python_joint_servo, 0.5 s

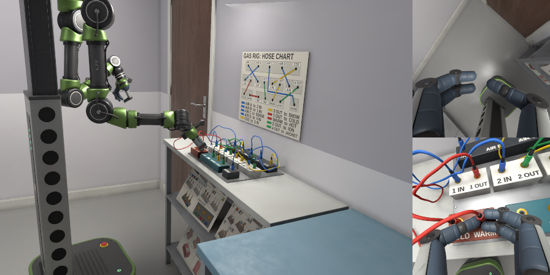R joints 21 -7 96 57 -68 55, 547 -277 901, 64 -4 -77, -20 -97 -12, 2, tips 0 -10 128, 12 11 130, -12 6 130. L joints 26 -14 140 27 -110 100, 358 341 1058, 11 33 -94, 48 -84 -24, 16, tips 0 17 130, 12 -16 131, -12 -16 130. Torso joints 743. Base. Camera -287 -1556 1334, 54 81 -24, 84 -55 3
right.servo_j([0.361, -0.131, 1.681, 0.996, -1.182, 0.963])
right.gripper.move(0.002)
right.move_thumb(0.000, -0.010, 0.128)
right.move_index(0.012, 0.011, 0.130)
right.move_middle(-0.012, 0.006, 0.130)
left.servo_j([0.451, -0.246, 2.451, 0.475, -1.911, 1.749])
left.gripper.move(0.016)
left.move_thumb(0.000, 0.017, 0.130)
left.move_index(0.012, -0.016, 0.131)
left.move_middle(-0.012, -0.016, 0.130)
torso.move(0.743)
base.move(0.000, 0.000, 0.000)

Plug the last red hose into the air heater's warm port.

right.servo_j([0.347, -0.110, 1.685, 0.922, -1.223, 1.054])
right.gripper.move(0.000)
right.move_thumb(0.000, -0.002, 0.124)
right.move_index(0.012, 0.000, 0.124)
right.move_middle(-0.012, 0.002, 0.126)
left.servo_j([0.450, -0.245, 2.451, 0.474, -1.912, 1.750])
left.move_thumb(0.000, 0.018, 0.130)
left.move_middle(-0.012, -0.015, 0.131)
